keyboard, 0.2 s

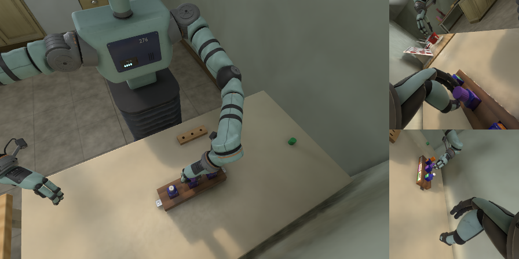R -387 517 118, 14 92 -36, 94 -24 -26, 45, tips 13 10 105, 21 67 105, 5 68 105. L -1 617 208, -1 100 0, 93 1 37, 17, tips 3 -25 102, 21 -57 106, 5 -53 104. Base. Camera 724, 1 83 55, 100 -1 0

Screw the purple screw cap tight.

L> d1 r13 w1 k1 z16 thumb 5 4 2 index -1 -2 0 middle 0 -5 1
